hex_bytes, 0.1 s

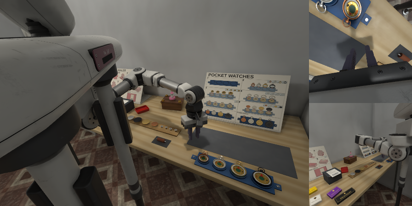R 141 479 548, 0 100 0, -97 0 -23, 26. Base. Camera 548, -5 45 89, 99 11 0

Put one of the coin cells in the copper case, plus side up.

6AE86C7FB800800800C45800800800
